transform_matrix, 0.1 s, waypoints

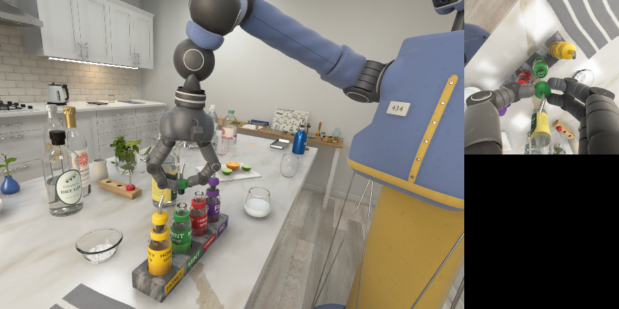R 827 -105 193, 5 -6 -100, 99 -14 6, 19, tips 0 -22 158, 15 19 161, -15 20 161. Base. Camera 967 364 423, -46 -84 -29, -88 46 9
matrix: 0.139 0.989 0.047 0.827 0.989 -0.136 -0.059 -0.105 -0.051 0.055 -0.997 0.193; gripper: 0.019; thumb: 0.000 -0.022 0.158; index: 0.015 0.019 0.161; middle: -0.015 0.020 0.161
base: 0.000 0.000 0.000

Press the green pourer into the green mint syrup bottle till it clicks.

matrix: 0.136 0.989 0.050 0.828 0.989 -0.134 -0.056 -0.091 -0.049 0.058 -0.997 0.178; gripper: 0.005; thumb: 0.000 0.002 0.143; index: 0.015 -0.003 0.148; middle: -0.015 -0.002 0.148
